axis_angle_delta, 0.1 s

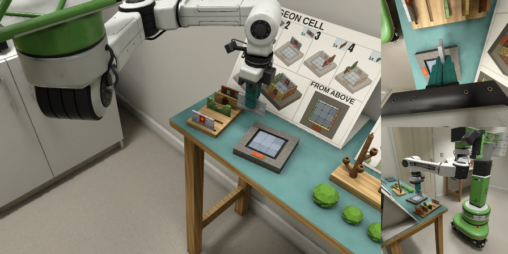R 763 -77 115, 0 0 -100, 98 21 0, 5. Camera 140 -516 675, 51 56 -66, 74 -68 -1

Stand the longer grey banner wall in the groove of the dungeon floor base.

position: 1.7 -4.5 -0.9; rotation: -0.32 -0.62 0.71 0.7; gripper: 0.0
